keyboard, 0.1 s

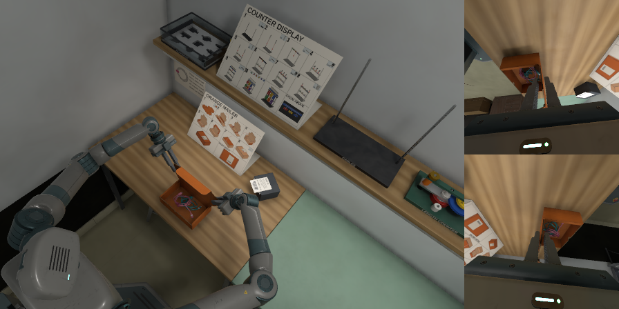R 67 1343 653, -48 79 38, -64 -1 -77, 12. L -138 1342 824, 47 79 -40, 63 2 77, 18. Base. Camera 2308, 9 82 57, 99 -11 0

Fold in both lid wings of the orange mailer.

R> x3 L> x2
